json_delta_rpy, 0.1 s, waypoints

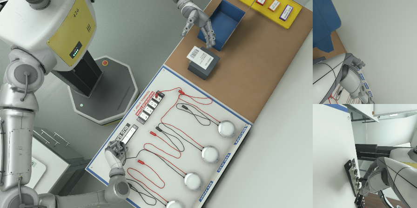R 433 -296 50, 13 78 -61, -99 17 1, 0, tips 19 45 122, 20 67 123, 7 49 68, -11 46 61. L 546 187 329, 30 -95 9, -90 -25 35, 104, tips 9 10 133, 25 -112 135, 6 -113 135, -11 -113 131. Base. Camera 568 -260 1093, -7 19 -98, 90 43 2

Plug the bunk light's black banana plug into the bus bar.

{"right": {"position": {"x": 0.0, "y": 0.0, "z": -12.0}, "rotation": {"roll": -0.1, "pitch": 0.0, "yaw": 0.0}, "thumb": {"thumb_x": 5.0, "thumb_y": 37.0, "thumb_z": -26.0}, "index": {"index_x": 6.7, "index_y": -34.6, "index_z": -25.7}, "middle": {"middle_x": 0.0, "middle_y": -0.2, "middle_z": -0.3}, "ring": {"ring_x": 0.0, "ring_y": 0.1, "ring_z": -0.4}}, "left": {"position": {"x": 0.2, "y": -0.1, "z": -0.1}}, "base": {"forward": 0.0, "left": 0.1, "turn_left": 0.0}}
